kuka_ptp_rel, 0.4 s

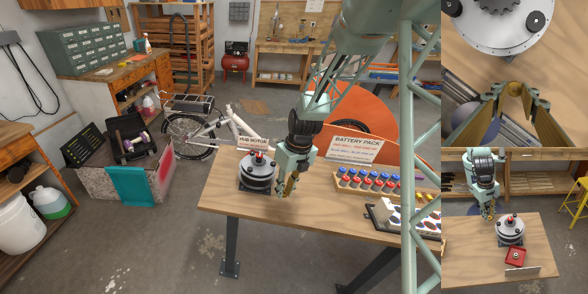R joints -17 36 118 0 26 -24, 674 191 79, 1 0 -100, 66 -75 1, 32. Torso joints 148. Base. Camera 61 241 732, 74 29 -60, 36 -93 0

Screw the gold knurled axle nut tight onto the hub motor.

PTP_REL {A1 -0.52, A2 -4.84, A3 -3.07, A4 0.23, A5 7.98, A6 -34.71}
GRIP(0.2)
